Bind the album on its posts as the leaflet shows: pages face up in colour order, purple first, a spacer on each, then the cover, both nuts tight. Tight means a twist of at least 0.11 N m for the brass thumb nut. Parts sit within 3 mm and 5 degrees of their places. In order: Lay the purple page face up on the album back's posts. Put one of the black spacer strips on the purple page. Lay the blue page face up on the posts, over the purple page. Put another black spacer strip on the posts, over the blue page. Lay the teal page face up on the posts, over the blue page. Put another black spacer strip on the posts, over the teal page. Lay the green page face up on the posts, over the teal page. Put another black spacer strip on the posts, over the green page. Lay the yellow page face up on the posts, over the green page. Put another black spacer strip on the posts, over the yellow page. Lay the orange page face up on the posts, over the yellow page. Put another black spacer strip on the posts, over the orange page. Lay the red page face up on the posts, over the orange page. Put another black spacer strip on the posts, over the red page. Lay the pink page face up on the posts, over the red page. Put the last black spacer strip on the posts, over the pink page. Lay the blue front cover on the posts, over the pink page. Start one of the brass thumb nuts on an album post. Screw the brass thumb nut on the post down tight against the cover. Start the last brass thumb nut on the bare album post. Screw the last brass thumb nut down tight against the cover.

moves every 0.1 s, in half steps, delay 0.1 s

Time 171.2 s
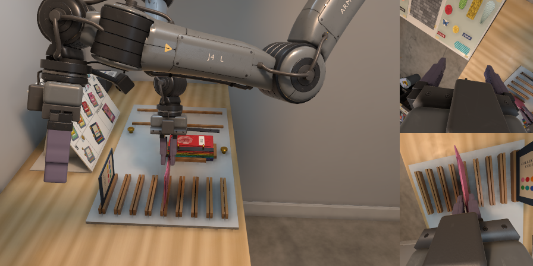C529 R485646467499594466400500501007e470548559 L452585367490593464470531590094e542555404

hold
R500496500
R500482506
R500462515
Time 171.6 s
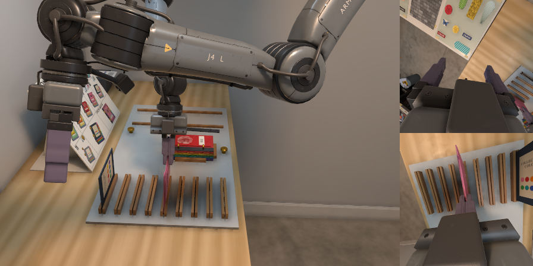C529 R485645467499594466400500501004e470548560 L452585367490593464470531590094e542555404

R500436534e481468542
R500418554e477454562
R499420579
R502432597499502498500
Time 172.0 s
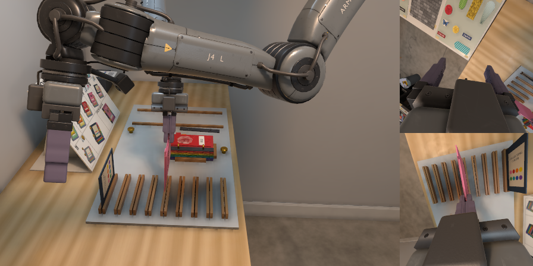C529 R485628479499594466400499501004e467539574 L452585367489593464470531590094e542555404

R506454611495506494500
R508474617491512489500
R517488616481522480500
R523494610473532473500
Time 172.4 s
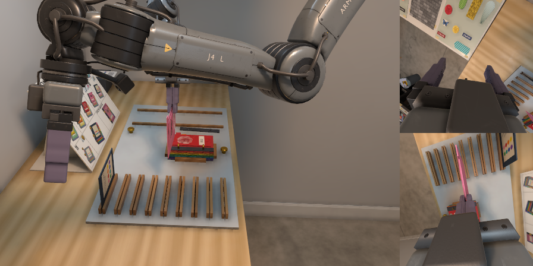C529 R488621504503591459401509511004e475525601 L452585367489593464470531590094e542555404

R527496596466540469500
R527498582462544465500
R527502569461544463500
R528508559461544463500
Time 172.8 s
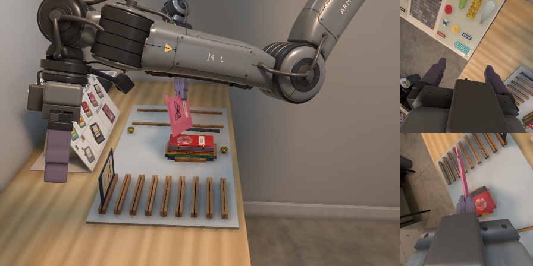C529 R494621522508575434415539534004e487511618 L452585367489593465470531590094e542555404

R527512548461544463500
R528514538461544463500
R527518527463544464500
R526522518462544465500e526572485
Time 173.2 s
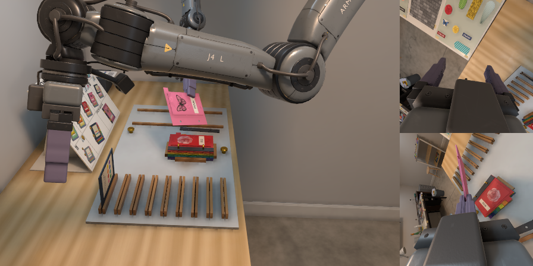C529 R500624531500551414444571542004e492517619 L452585367489593465470531590094e542555404

R525528508462546465500
R523534501463546464500
R522546496463544464500
R518556497464542466500
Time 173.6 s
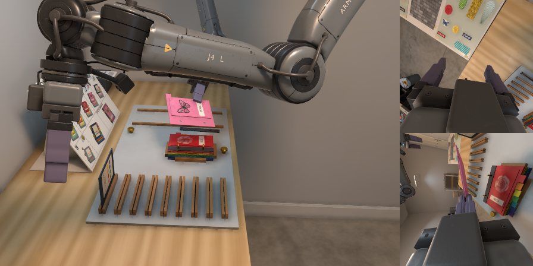C529 R505631532481528406480593532004e504537613 L452585367490593464470531590094e542555404

R514560496471536472500
R509558499479528479500
R502544501489516488500
R500524500
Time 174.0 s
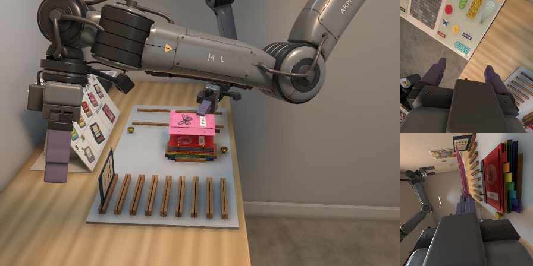C529 R508643532466516407500599517004e525555602 L452585367490593464470531590094e542555404

R496510499
hold
hold
hold
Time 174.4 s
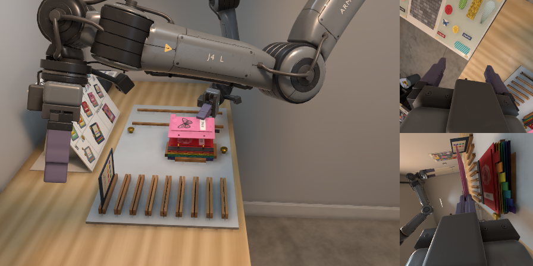C529 R507644532465516408500598517004e525555601 L452585367490593464470531590094e542555404

hold
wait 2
R499510502
R499520502500502500500
R500528500498502499500
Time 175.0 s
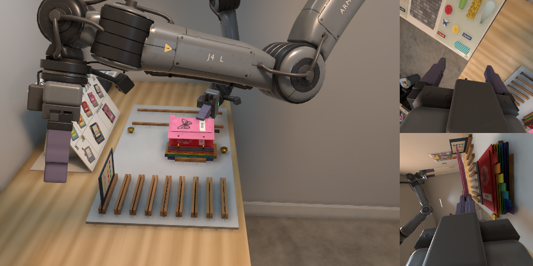C529 R507646532465516408500598517004e527557599 L452585367490593464470531590094e542555404

R500532500
R500526500502500501500
R501516498504500501500
R497506497508500500500
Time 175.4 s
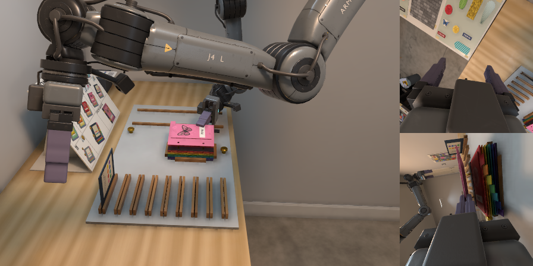C529 R507651532464517408500598518004e532561594 L452585367490593464470531590094e542555404

R499502498513500500500e464484520
R500498500511500499500
R500498500508500500500
R500498500504500499500
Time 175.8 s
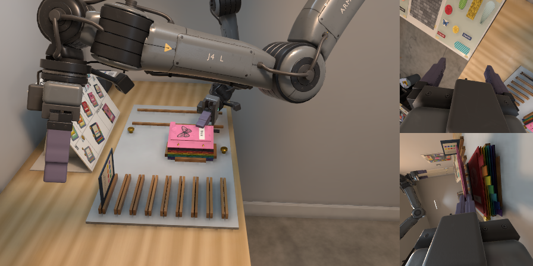C529 R507652532464524410500597526004e525558598 L452585367490593464470531590094e542555404

hold
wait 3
R502500501500500500525
hold
hold
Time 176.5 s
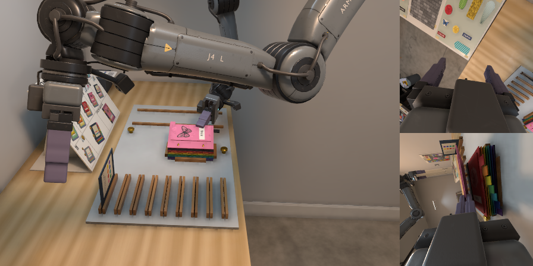C529 R507651532465525410501596526004e525558598 L452585367490593464470531590094e542555404

hold
hold
hold
R499498504
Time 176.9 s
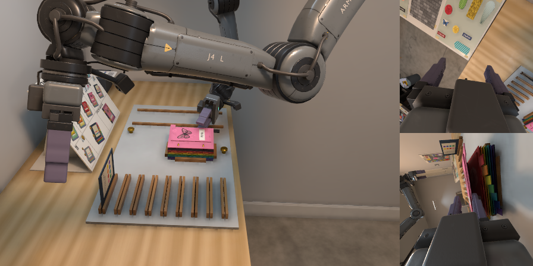C529 R507651532465525410501596526029e525558598 L452585367490593464470531590094e542555404

R498496512
R497494524504500499500
R491492537513498498500
R476494543530496492500e423440554
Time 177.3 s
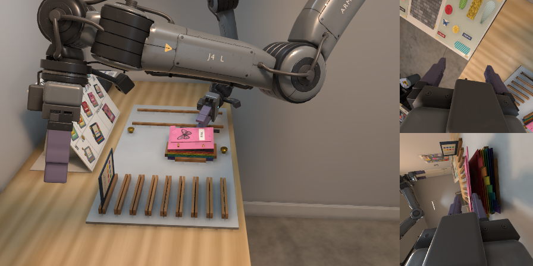C529 R506650536465529411501595531029e522554603 L452585367490593464470531590094e542555404

R465500546548494486500e389410560
R462504549564492482500
R465510552575490479500
R466512550580488477500
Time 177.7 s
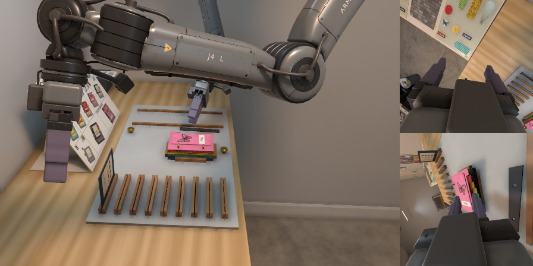C529 R499651546474563427509577564029e504538612 L452585367489593464470531590094e542555404

R463512551583486475500
R463514551580488477500
R464518550574490479500
R467520540558492482500
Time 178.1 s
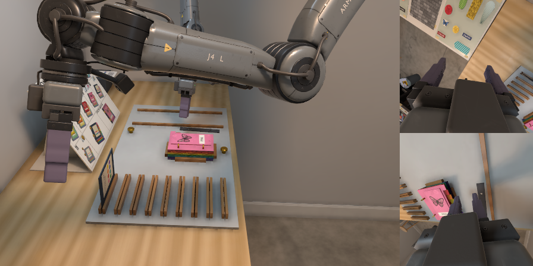C529 R492654558492597476511525596029e491522616 L452585367490593464470531590094e542555404

R473518525536496490500
R486514512520498496500
R494508505
hold
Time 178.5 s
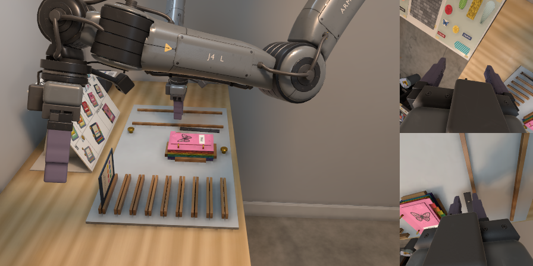C529 R488657563499600500508500600029e486526611 L452585367490593464470531590094e542555404

hold
hold
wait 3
R500502500501500498471
hold
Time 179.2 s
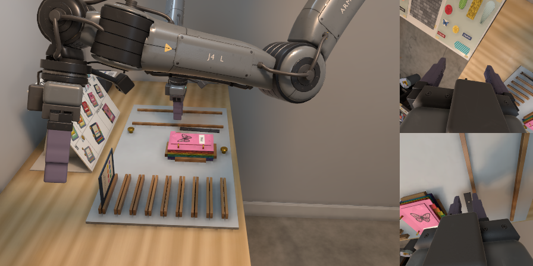C529 R488657563500600500508500600029e486527610 L452585367490593464470531590094e542555404

hold
hold
hold
hold
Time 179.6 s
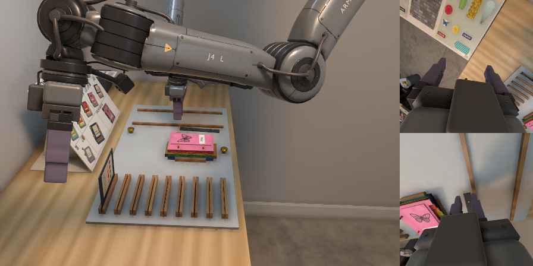C529 R487657563500600500508500600010e486527610 L452585367490593464470531590094e542555404

hold
hold
R498504499
R492516500
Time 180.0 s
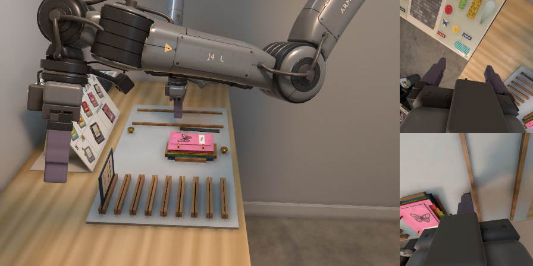C529 R487658563500600500508500600000e486527610 L452585367490593464470531590094e542555404

R488528498
R488540498e494526479
R490542499e494526477
R492534500
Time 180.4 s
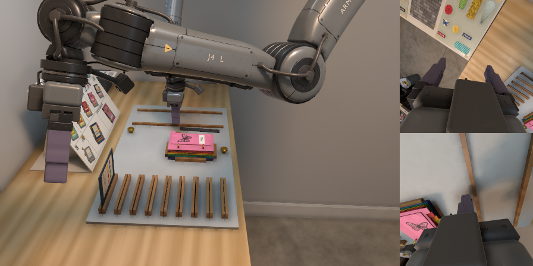C529 R485665562500600500508500600000e485532606 L452585367490593464470531590094e542556404

R499522502
R502514501
R504508499
R509502499
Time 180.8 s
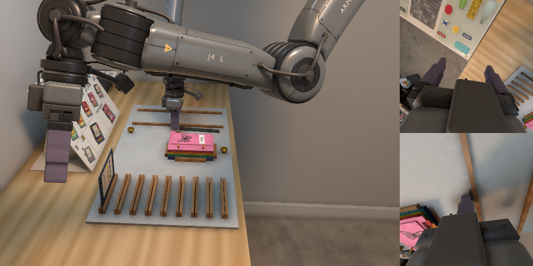C529 R485669563500600500508500600000e485535604 L452585367490593464470531590094e542555404

R517500499
R525500499
R532500499
R532500497
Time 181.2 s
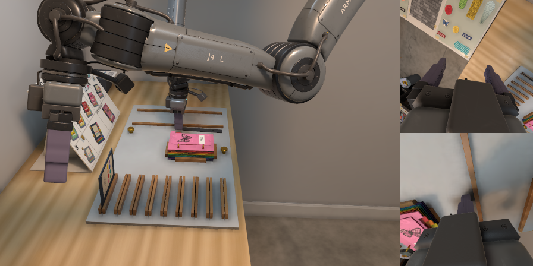C529 R490669562500600500508500600000e487535605 L452585367490593464470531590094e542555404

R530500497
R530500497
R532500499
R532500497
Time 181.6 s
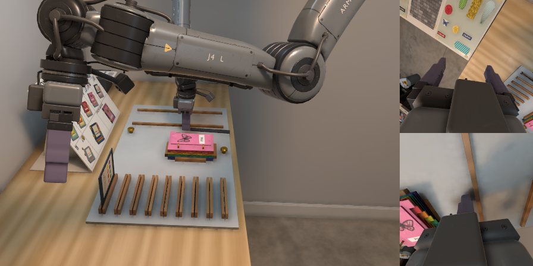C529 R496669562500600500508500600000e488536605 L452585367490593464470531590094e542555404

R530500497
R530500499
R528498498
R524496497
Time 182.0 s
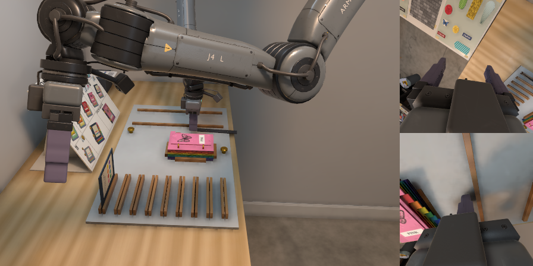C529 R503669561500600500508500600000e490537606 L452585367490593464470531590094e542555404

R517488499
R513476500
R515470500e495480511
R517472499
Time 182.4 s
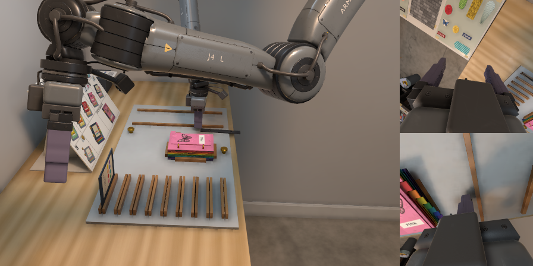C529 R507664561500600500508500600000e490534608 L452585367489593464470531590094e542555404

R515480498
hold
R502498499
hold
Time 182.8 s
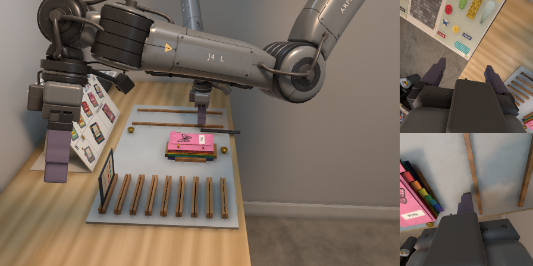C529 R509662561500600500508500600000e490533609 L452585367490593464470531590094e542555404

hold
R513496500500500500529
R530492499
R553488497
R568484496
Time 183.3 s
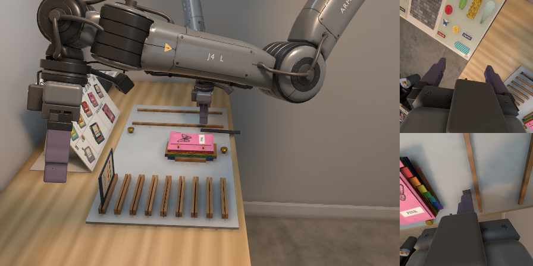C529 R513661560500600500508500600000e492533610 L452585367490593464470531590094e542555404

R579488495
R577494494
R562496494e514520494
R539498497
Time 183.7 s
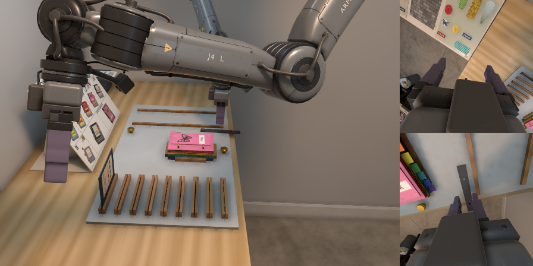C529 R530658559500600500508499600029e496537610 L452585367490593464470531590094e542555404

R515500498
R506500502
hold
R500500500
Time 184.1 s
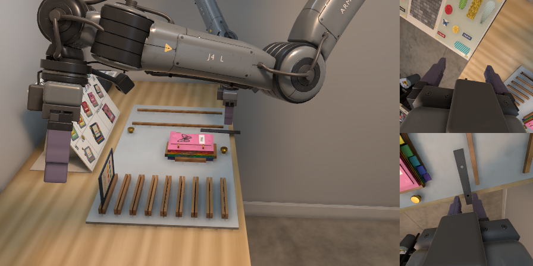C529 R533658559500600500508500600029e497538609 L452585367490593464470531590094e542555404

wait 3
R498512499
R498522499500498500500
R498532499
R498540501
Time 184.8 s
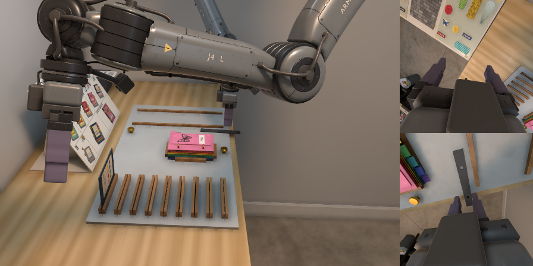C529 R533661559500600500508500600029e497539608 L452585367490593464470531590094e542555404

R498536499
R500526500
R500516500
R500510500
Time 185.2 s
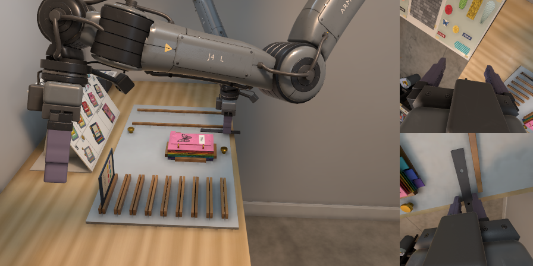C529 R533668559500600500507500600029e499544605 L452585367490593464470531590094e542555404

hold
hold
R500500500500500500471
hold
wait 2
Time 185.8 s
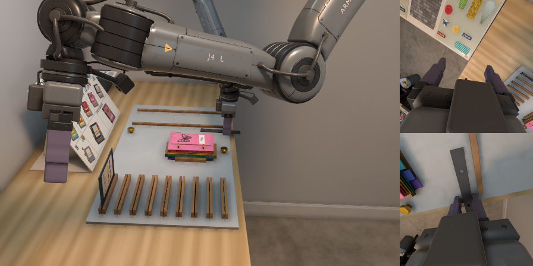C529 R533669559500600500507500600022e499544605 L452585367490593464470531590094e542555404

hold
hold
R500498500
R499484498
R495464494
